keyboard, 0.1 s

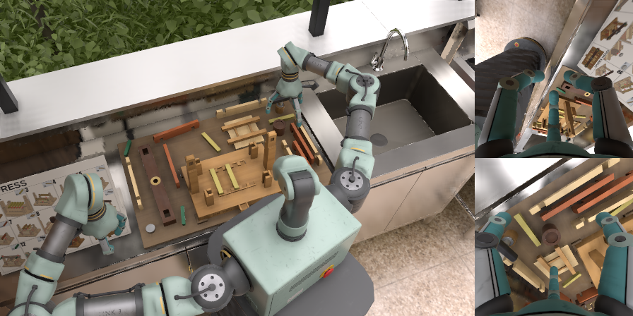R 196 1220 1064, 6 98 -19, -61 -11 -78, 141, tips 0 -79 146, 68 39 147, -68 39 147. L -333 1045 472, -1 100 0, -96 0 27, 36, tips 0 27 147, 22 -13 147, -22 -13 146. Base. Camera 1352, 0 82 57, 100 0 0

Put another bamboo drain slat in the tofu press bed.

R> a1 f13 w3 e1
